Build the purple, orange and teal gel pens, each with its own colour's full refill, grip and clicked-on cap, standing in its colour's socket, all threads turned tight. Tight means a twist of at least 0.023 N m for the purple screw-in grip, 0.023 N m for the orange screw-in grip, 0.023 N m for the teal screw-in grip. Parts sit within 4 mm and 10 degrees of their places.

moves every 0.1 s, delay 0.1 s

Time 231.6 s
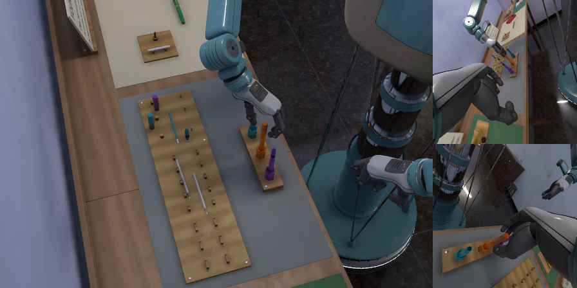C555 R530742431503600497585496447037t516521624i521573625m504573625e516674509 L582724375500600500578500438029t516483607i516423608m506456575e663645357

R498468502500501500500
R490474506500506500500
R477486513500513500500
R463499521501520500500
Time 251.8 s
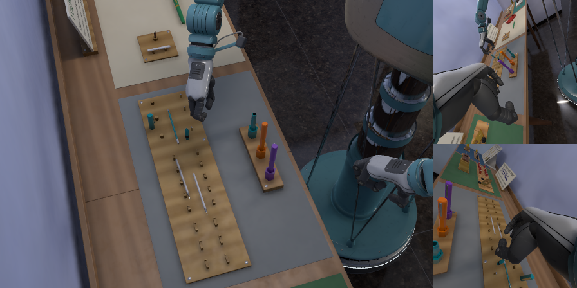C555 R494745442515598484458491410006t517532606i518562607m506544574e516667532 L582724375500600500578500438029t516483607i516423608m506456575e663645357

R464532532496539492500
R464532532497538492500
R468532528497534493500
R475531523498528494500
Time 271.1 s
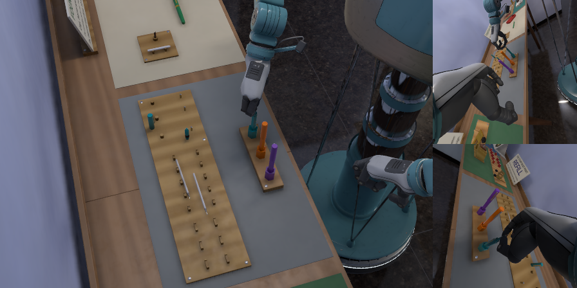C555 R525746446500600500461500408000t518538606i519552608m507544569e539685540 L582724375500600500578500438029t516483607i516423608m506456575e663645357

Rt501508495i502492494m500500497
Rm500500497
Rm500500497
hold
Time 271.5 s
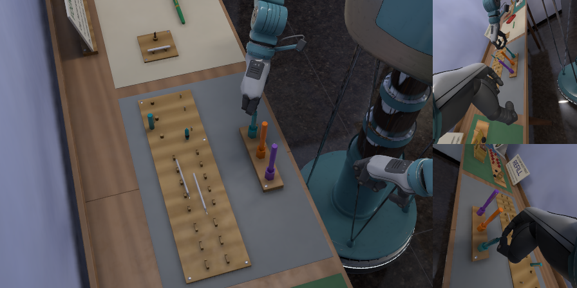C555 R525745446500600500461500408000t517537606i519552608m507544565e539685540 L582724375500600500578500438029t516483607i516423608m506456575e663645357

R500504500m500501499
R500507500
R500505500
R500502500
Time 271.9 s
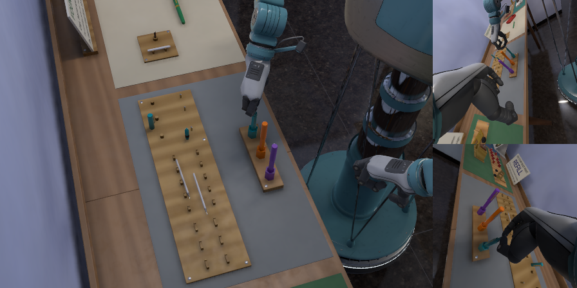C555 R525747446500600500461500408000t517537606i519552608m507544563e540685540 L582724375500600500578500438029t516483607i516423608m506456575e663645357

hold
hold
Rt501506497i501494496
Rt500502499i500498499
Rt500499500i500501500
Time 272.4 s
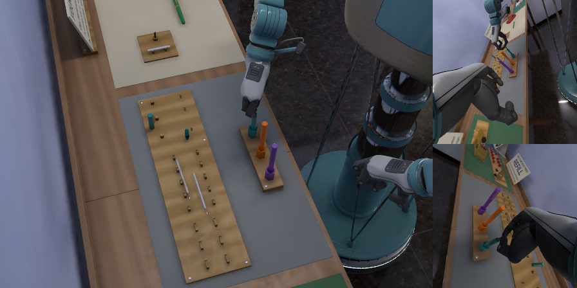C555 R525747446500600500461500408000t518537606i519552608m507544563e540686539 L582724375500600500578500438029t516483607i516423608m506456575e663645357

Rt500498500
Rt500497500i500503500
Rt500497500i500503500
Rt500494501i499508500m500500502
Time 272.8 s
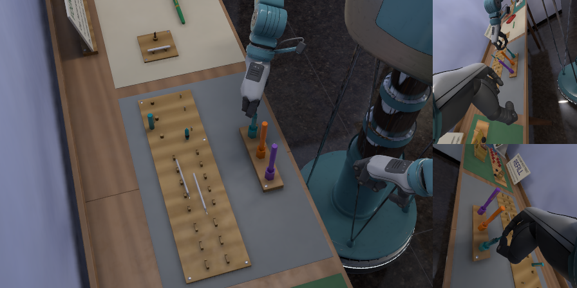C555 R525747446500600500461500408000t517535606i519554608m507545563e540686539 L582724375500600500578500438029t516483607i516423608m506456575e663645357

Rt499490501i498513500m500499506
Rt499485502i498517500m500498507
Rt498485502i498516500m499499507
Rt499490501m499500505
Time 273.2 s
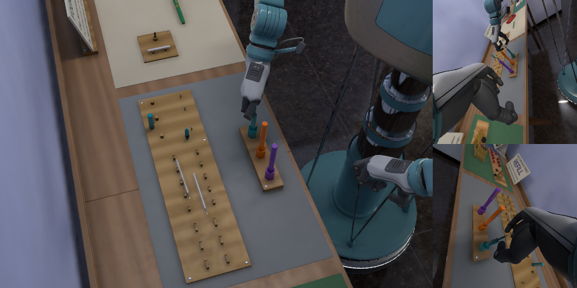C555 R525747446500600500461500408018t517523607i517569608m507543569e540686539 L582724375500600500578500438029t516483607i516423608m506456575e663645357

Rt499496499m500501504
Rt500500499
hold
hold
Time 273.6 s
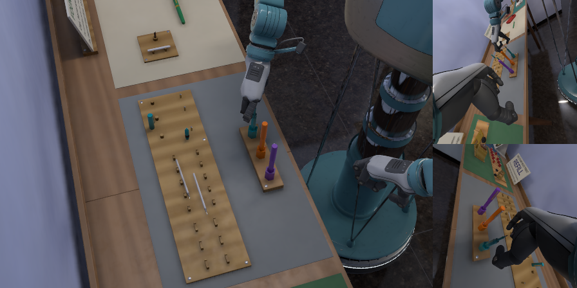C555 R525747446500600500461500408028t516517607i516576608m507544574e540686539 L582724375500600500578500438029t516483607i516423608m506456575e663645357

hold
R500498500
R500489500
R500479500
R500476500
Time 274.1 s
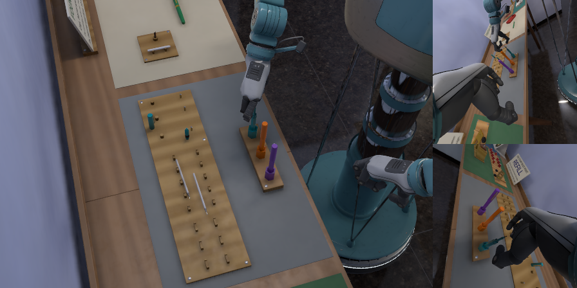C555 R525746446500600500461500408028t516517607i516577608m507544574e539685540 L582724375500600500578500438029t516483607i516423608m506456575e663645357

R500478500
R500487500
hold
hold
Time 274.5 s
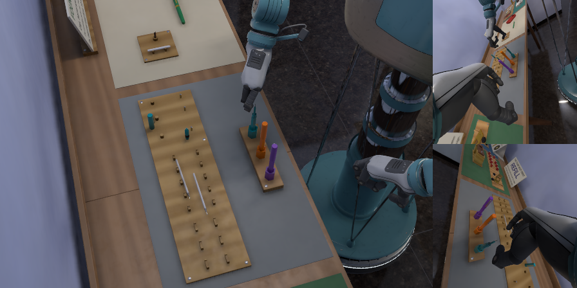C555 R525737446500600500461500408028t516517607i516577608m507544574e537682541 L582724375500600500578500438029t516483607i516423608m506456575e663645357

R500500500
hold
Rt501498503i500504505m499500504
Rt502491512i500512514m499501521
Rt502481516i502523516m498522542
Rt497476513i504524510m498555546
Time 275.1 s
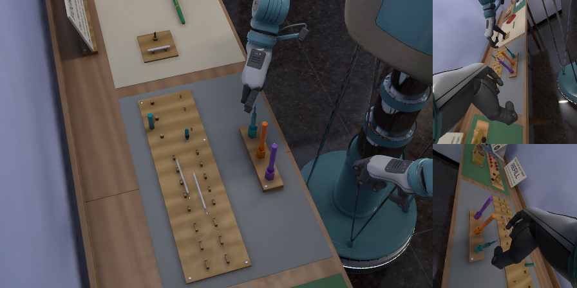C555 R525737446500600500461500408036t517512614i516585618m506543586e536682541 L582724375500600500578500438029t516483607i516423608m506456575e663645357

Rt499480505i505515503m499554530
Rt499488500m500541510
Rt500495499i502501500m500520500
hold
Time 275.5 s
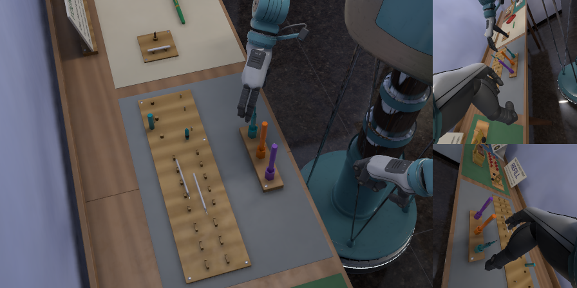C555 R525737446500600500461500408096t516489623i521605624m504599626e536682541 L582724375500600500578500438029t516483607i516423608m506456575e663645357

Rt499499500i500501500
hold
hold
R487505499500498500500t500503501i500493502m500497500
R474511499500495500500t500508501i500488501m500492500
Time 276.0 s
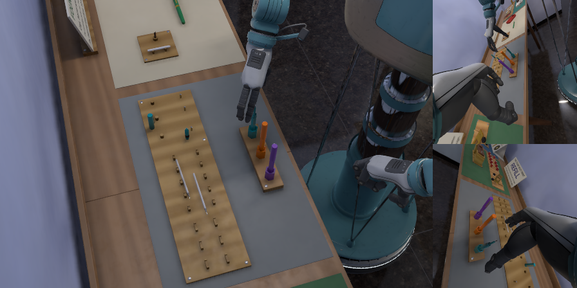C555 R525737446500600500461500408096t515488623i521606624m504606625e536682541 L582724375500600500578500438029t516483607i516423608m506456575e663645357

R460516498500492500500t500513501i500488501m500488500
R451520498499490500500t500512501i500489500m500488500
R444522498499490500500t500511500i500489500m500488500
R442523498500490500500t500511500i500489500m500488500
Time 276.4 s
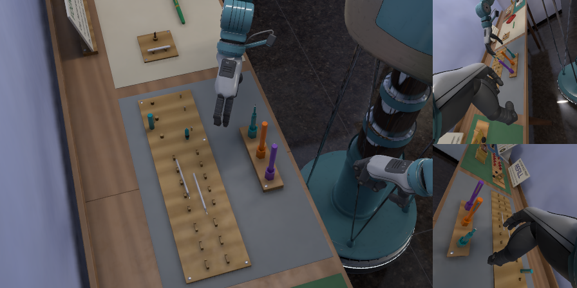C555 R507745445500600500473500404076t515501625i521591626m504593625e528677537 L582724375500600500578500438029t516483607i516423608m506456575e663645357

R445523498500491500500t500511500i500490500m500488500
R452523499500492500500t500511500i500489500m500488500
R470522499t500510500i500488500m500488500
R487520500500498501500t500510500i500495500m500493500
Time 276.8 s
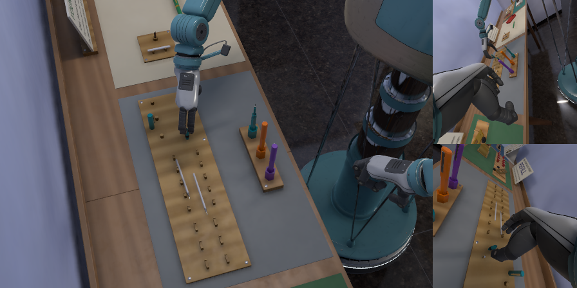C555 R485754444501600500485500401050t515513625i521577626m504579625e520675525 L582724375500600500578500438029t516483607i516423608m506456575e663645357

R497513501500499501500t500508500i500495500m500495500
Rt500503500m500496500
Rt500499500m500499500
Rt500505499i500495499m500497499
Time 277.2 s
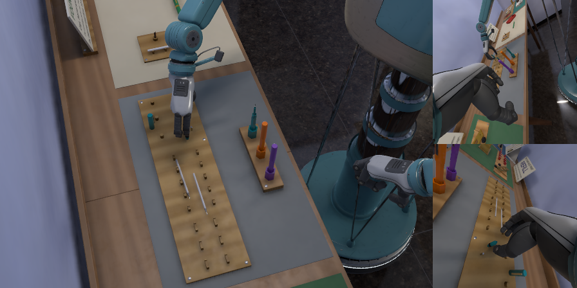C555 R483759444500600500486500401035t515521625i521571626m504571625e520678520 L582724375500600500578500438029t516483607i516423608m506456575e663645357

R501501500t500503500i500496500m500497500
R501507501t500505500i500494500m500495500
R500513501t500504500
R500515501t500505500i500494500m500495500
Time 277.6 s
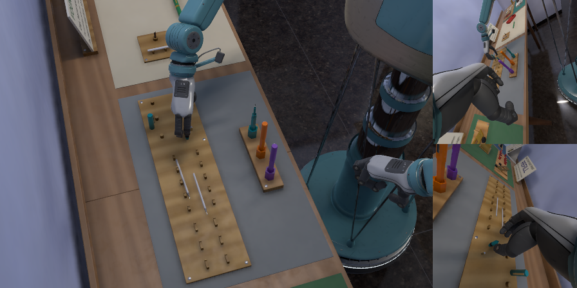C555 R483761445500600500486500401027t515525625i521566626m504568625e521679520 L582724375500600500578500438029t516483607i516423608m506456575e663645357

R500514500t500505500i500494500m500495500
R500512501t500505500i500494500m500495500
R500508500t500504500i500494500m500495500
R500504500t500505500i500494500m500495500
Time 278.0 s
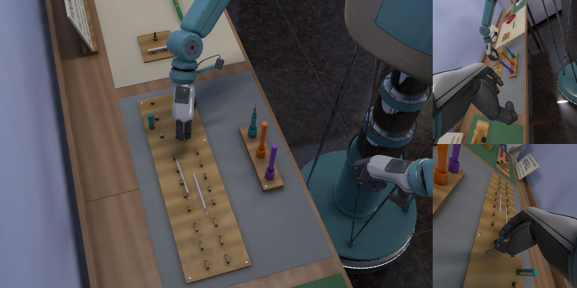C555 R483766445500600500486500401015t515531624i521559626m504562625e523681517 L582724375500600500578500438029t516483607i516423608m506456575e663645357

Rt500505500i500494500m500495500
Rt500505500i500494500m500495500
Rt500505500m500495500
Rt500500499i500498499m500495500
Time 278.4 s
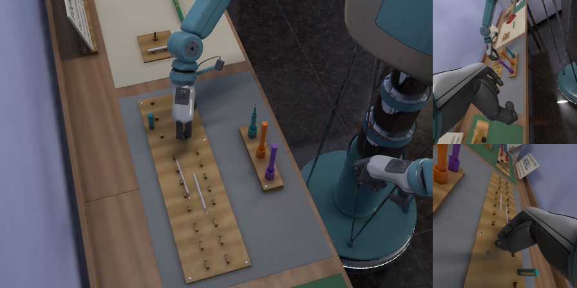C555 R483767445500600500486500401005t515535625i521554626m504556625e523682516 L582724375500600500578500438029t516483607i516423608m506456575e663645357

Rt500502500i500497499m500499500
Rt500506498i500494498m500499499
Rt501512497i499492498
Ri499492497m500498498
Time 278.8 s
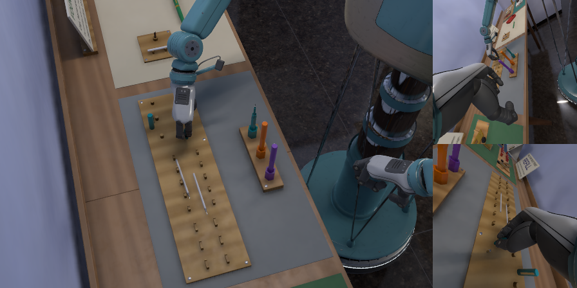C555 R483767445500600500486500401002t515536625i521551626m504555626e523682516 L582724375500600500578500438029t516483607i516423608m506456575e663645357

Rt501510497m500496498
R500498500t501509497i500497499m501493497
R501489500500498500500t500507498i500499500
R503481500500494500500t501507498i500501500m501494498
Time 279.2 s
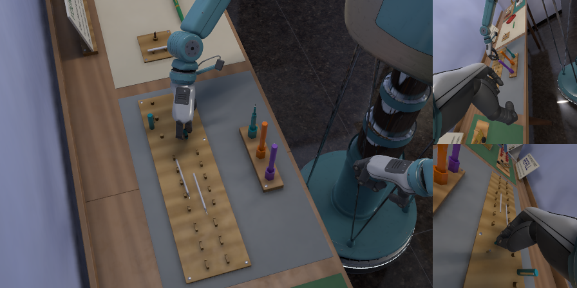C555 R484766445500600500486500401000t514539624i520543623m504557626e523682516 L582724375500600500578500438029t516483607i516423608m506456575e663645357

R509478501500480501500t501507498
R517479501500466503500
R521480501500458503500
R523480502500454503500t500508498i500499500m500493497
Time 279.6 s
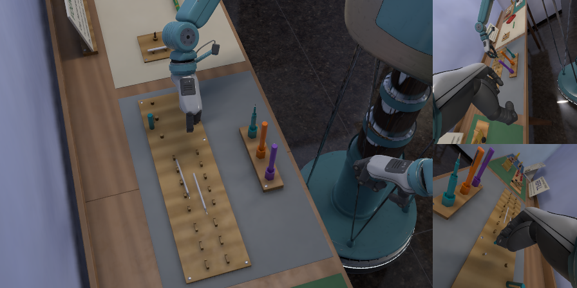C555 R488757445497600500521500402000t515539624i520544623m505557627e520678519 L582724375500600500578500438029t516483607i516423608m506456575e663645357

R524480502500452503500t500509497i500498499
R524480502501452503500m500492496
R524480501501452503500
R524480501501451503500t501509497
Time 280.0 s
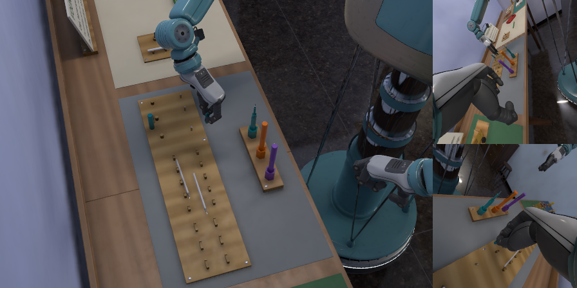C555 R498749446493600496579503438000t515540624i520543623m504557626e517675515 L582724375500600500578500438029t516483607i516423608m506456575e663645357

R524480502501451503500
R523480502500452503500e492490483
R523480502500452504500i500498500
R523480502501452504500
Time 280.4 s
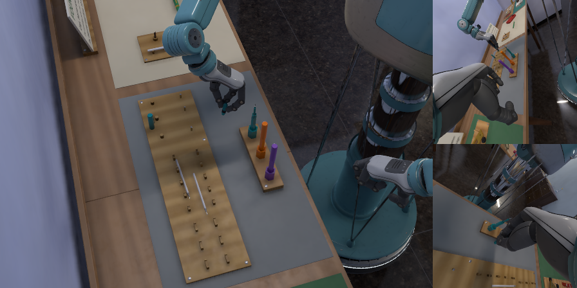C555 R508740446492599491600508505000t515539624i520543623m504557626e514672509 L582724375500600500578500438029t516483607i516423608m506456575e663645357

R524481501501453503500
R523481501501454503500
R521482501501456503500t501510497i499497499e493489485
R520485501501461503500e490481486
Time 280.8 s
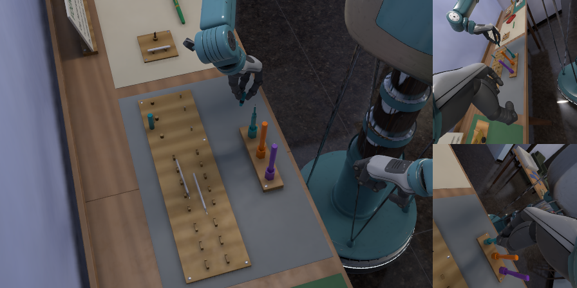C555 R518732447495599487573513567000t515540624i521544623m504557626e512669503 L582724375500600500578500438029t516483607i516423608m506456575e663645357

R517494503500475502500e493487491
R514503503500488501500
R508505502
R503502500500499499500t501507497i500501500m500493497
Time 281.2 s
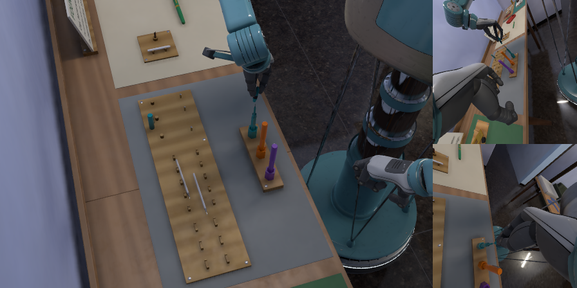C555 R525730448496599486547514587000t514539624i520542623m504557626e509665499 L582724375500600500578500438029t516483607i516423608m506456575e663645357

Rt501505499i501502501m500494498
R500500500
R500500500501500500500
R500502500503501500500
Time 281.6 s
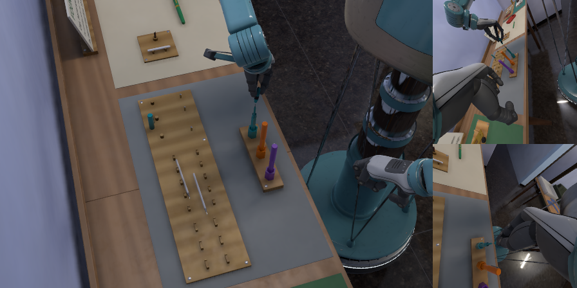C555 R525730448497599486547514587000t516539625i521543623m503556626e510665499 L582724375500600500578500438029t516483607i516423608m506456575e663645356

R499505499505501500500t499504498e501498489
R499508499t498504498e500497490
R499510499e500498494
R500510501
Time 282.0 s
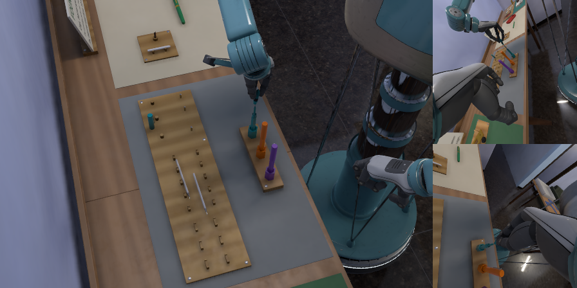C555 R525733448497600491547510588000t516539624i521544623m503556626e510665495 L582724375500600500578500438029t516483607i516423608m506456575e663645357

R500508502500500500500
R501507501501500500500
R500505499503500499500
R499505496507500498500t499505499
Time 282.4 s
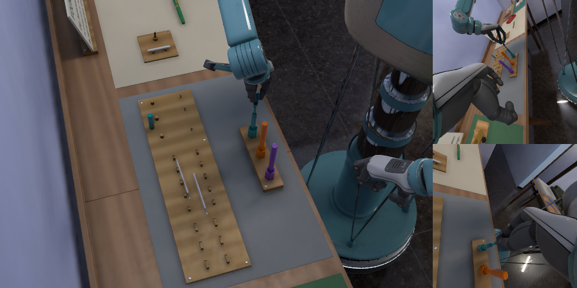C555 R525736448497600492547509588000t516539624i521544624m503556626e510665495 L582724375500600500578500438029t516483607i516423608m506456575e663645357

R498505494510500497500e506502475
R499504496508500498500e504500480
R499500498
hold
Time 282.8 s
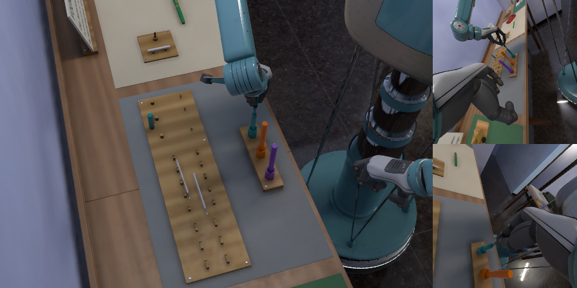C555 R525738447500600503548497588000t516539625i521544624m503556626e512666487 L582724375500600500578500438029t516483607i516423608m506456575e663645357

hold
R500506498502496499500e503499490
R500511496505492498500e506498480
R500512496504490499500
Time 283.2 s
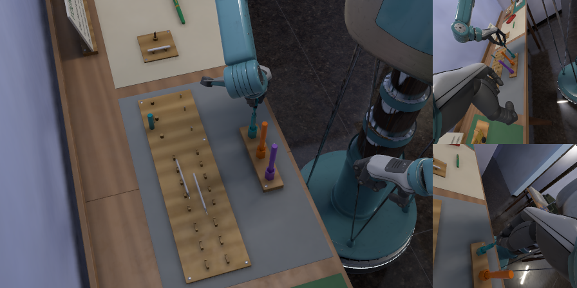C555 R525739447501600505544495590000t516539625i521544624m503556626e513666485 L582724375500600500578500438029t516483607i516423608m506456575e663645357

R500510498501490499500
R500509500500491500500
R500507501499494500500
R501504501496506501500
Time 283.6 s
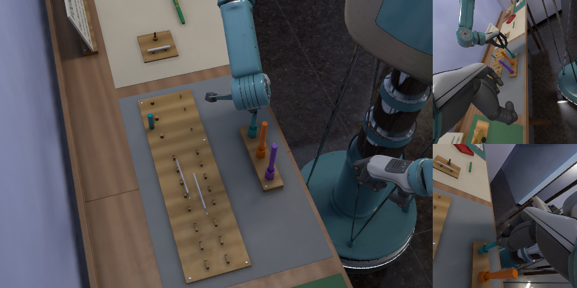C555 R525743446501600508532492595000t516539625i521544624m503556626e515667480 L582724375500600500578500438029t516483607i516423608m506456575e663645357

R501502502493522502500
R500501503494538502500
R500501503497550501500t499506498i500499500m501494497
R501501502500555500500t499507497
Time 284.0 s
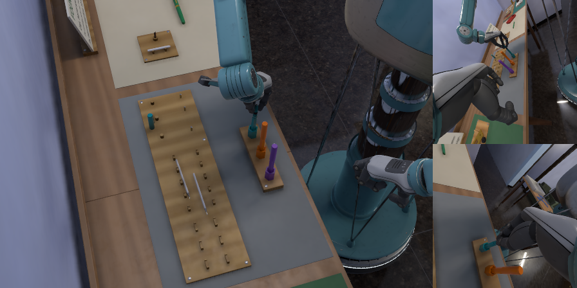C555 R525744447500600500565500576000t516539625i521544624m503556626e513667487 L582724375500600500578500438029t516483607i516423608m506456575e663645357

R502500501500556499500t499508497i499498499
R502500501500556499500t499509497m501493497
R501500501500556499500t499510497i499498499
R501500500500556500500t500510497i500498499
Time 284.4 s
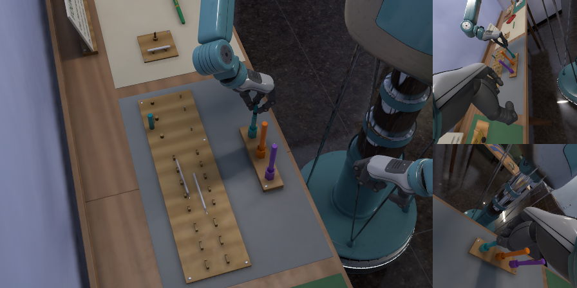C555 R526744447500600500600500505000t516539624i520543623m504556626e511668503 L582724375500600500578500438029t516483607i516423608m506456575e663645357

R502501500500556500500i500498499e500489547
R502501500499555500500
R502501500500552500500
R501501500500546499500
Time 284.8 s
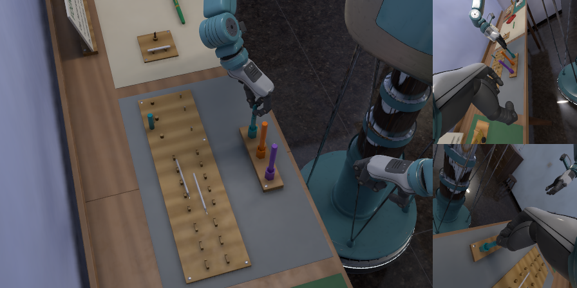C555 R526744447499600501573501431000t516539624i521543623m504556626e511665522 L582724375500600500578500438029t516483607i516423608m506456575e663645357

R502500499499539499500
R502500499499535500500e509503519
R502501499499534500500
R502501498500535499500
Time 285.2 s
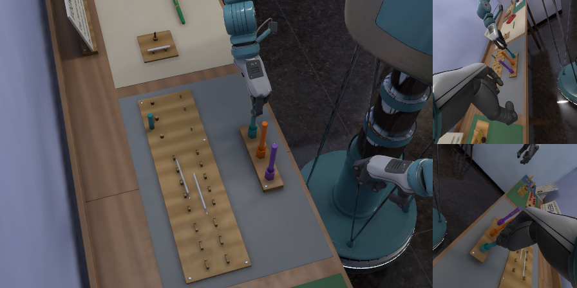C555 R527744447500600501524501403000t516539624i520543623m504556626e514662532 L582724375500600500578500438029t516483607i516423608m506456575e663645357

R501500498500537499500
R500501498500542500500
R499501498500549501500
R498501498500555501500
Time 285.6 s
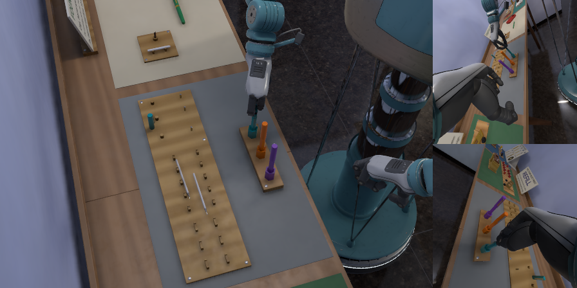C555 R527744446501600500468500405000t515539625i521543623m504556626e523672538 L582724375500600500578500438029t516483607i516423608m506456575e663645357

R498501498500557501500
R498501499501557500500
R499501499501556500500
R499501499501556500500
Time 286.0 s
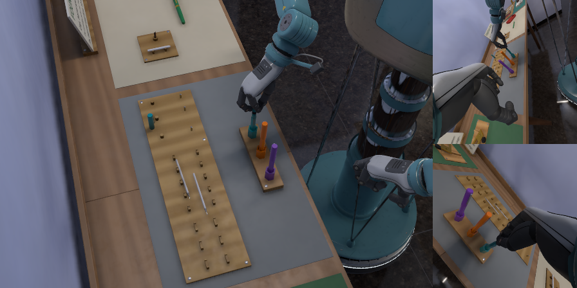C555 R526744445501600499409500459000t515539624i520543623m504556626e546693532 L582724375500600500578500438029t516483607i516423608m506456575e663645357

R499501499501556500500
R500501499501544500500e528513453
R502501498501522500500
hold
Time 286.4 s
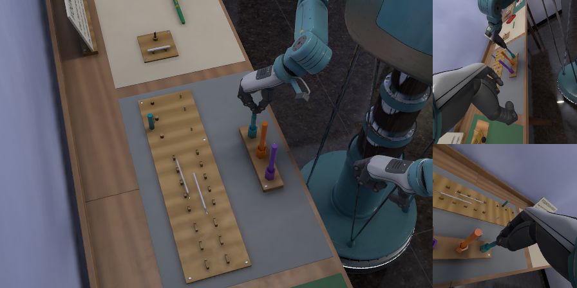C555 R526744445500600499404500527000t515539624i520543623m504556626e564703512 L582724375500600500578500438029t516483607i516423608m506456575e663645357

Rt500507497i500500501m500494497
Rt500508497i500499500
Rt500509497m500493497
R500500500t500504499m501496499
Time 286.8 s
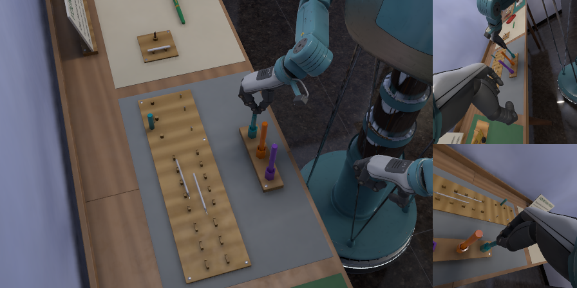C555 R526744445500600500404500528000t516539624i521543623m504556626e564703510 L582724375500600500578500438029t516483607i516423608m506456575e663645357

R500500503500499500500t500500501i500499500m501500500
R500501503500495500500t500499500i500501500m500501500
R500501502500489500500t499498500i500503501m500502500
R500501501500479500500t499498500i500505501m500502500
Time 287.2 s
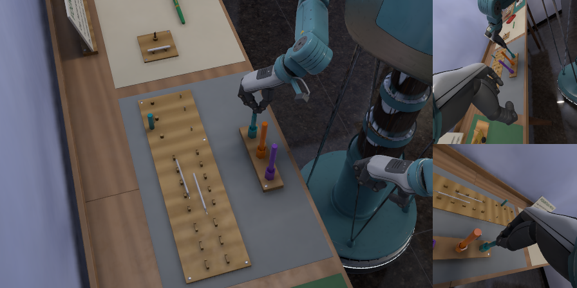C555 R526744445500600500403500523000t516537625i520542622m504557626e564703511 L582724375500600500578500438029t516483607i516423608m506456575e663645357

R500500500500467500500t500499499i501508502m500503500
R500500500500457500500t501495499i501515502m500507499e466481542
R500500500499449500500t500496499i501517502m500505499
R500500500499445499500i501516502m500503500
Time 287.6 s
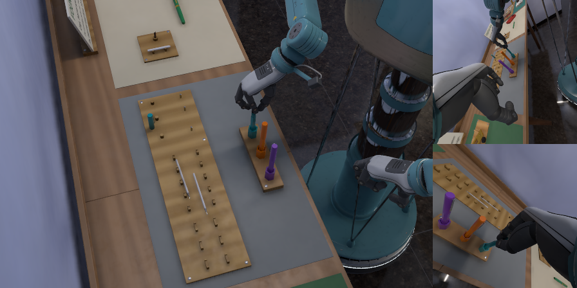C555 R526744445500600500404500472007t515533624i521549625m504562626e555699524 L582724375500600500578500438029t516483607i516423608m506456575e663645357

R501499500500443499500t500499500i500511500
R502500500500443499500i500505500m500499500e441450521
R501500500499443499500
R499499501499448499500
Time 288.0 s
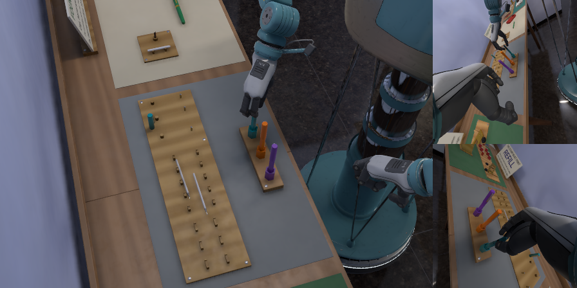C555 R527745446500600501456501410017t515531624i521563625m504563626e533682538 L582724375500600500578500438029t516483607i516423608m506456575e663645357

R498498501499455499500
R498499500499461500500
R498499500500464500500
R498499500500466500500
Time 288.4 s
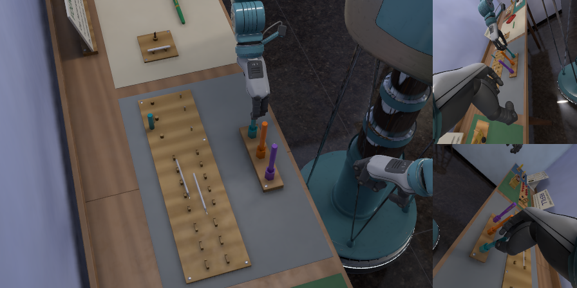C555 R527745446500600500519500402017t515531624i521563625m504563625e516665534 L582724375500600500578500438029t516483607i516423608m506456575e663645356

R498500499500466500500
R500500499500464499500
R501499499500456499500
R500499499499448499500
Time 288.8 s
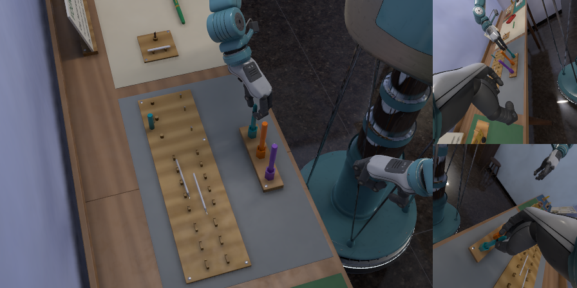C555 R526745446500600501566501425017t515531624i521563625m504563625e511662526 L582724375500600500578500438029t516483607i516423608m506456575e663645357

R500499499499444500500
R500500500500443500500e498507452
R500500500500443501500
R499500499500443501500
